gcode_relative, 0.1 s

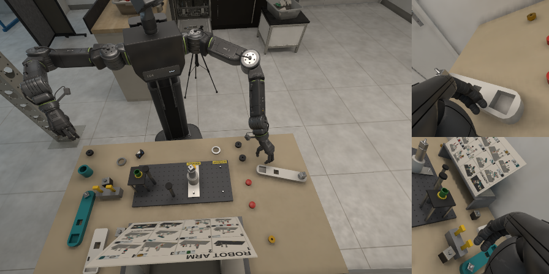R 402 -420 289, 0 0 -100, 97 26 0, 40, tips 12 13 104, 20 65 105, 6 65 105, -8 34 55, -18 33 50. L 650 376 45, 8 -16 -98, -88 -48 0, 40, tips 13 -13 104, 20 -66 105, 5 -66 106, -8 -34 55, -18 -32 50. Base. Camera 1025 -17 899, -57 15 -81, 30 95 -3

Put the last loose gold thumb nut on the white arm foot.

T1 G91 G1 X-0.2 Y-0.9 Z-0.2
T2 G91 G1 X-0.2 Y-0.6 Z0.4 A0.0 B0.0 C0.0 S40.5
M100 (base) 0.6 1.7 -0.1
